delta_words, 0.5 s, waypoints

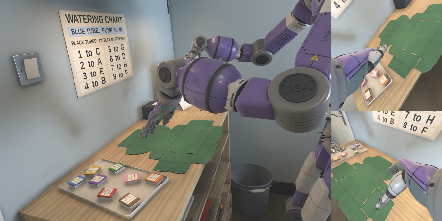R 68 239 1076, 11 89 -44, -99 13 4, 96, tips 15 -12 123, 21 106 124, 4 106 125, -13 107 122. L -18 304 665, 14 98 -15, 67 -21 -71, 29, tips 55 -104 74, 27 -143 97, 4 -153 102, -17 -145 97. Base. Camera 1241, -3 30 95, 99 11 0

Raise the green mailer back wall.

R right 9 down 14 away 7 tipnear 19 cw 23 tipright 12t500500500i500500500r500500500 L right 0 open 1t499500500i500500500m500500500r500500501 B500500500
